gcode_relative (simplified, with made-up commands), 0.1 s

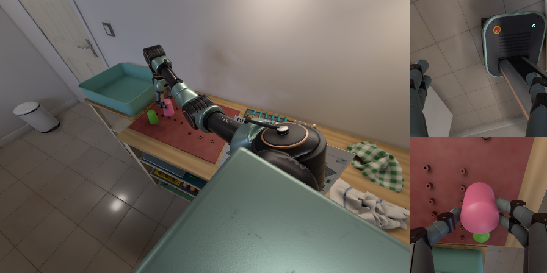R 652 -402 1049, 0 0 -100, -37 93 0, 43, tips 0 -30 145, 12 30 146, -12 30 147. L 146 259 787, -5 -4 -100, -16 -99 4, 126, tips 0 75 145, 12 -74 147, -12 -74 147. Base. Head -50 51. Camera 101 -58 1522, 40 -49 -78, -77 -64 0

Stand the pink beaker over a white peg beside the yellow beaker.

T1 G91 G1 X-1.0 Y-20.3 Z8.7 A-0.4 B-0.3 C-1.7 S27.7
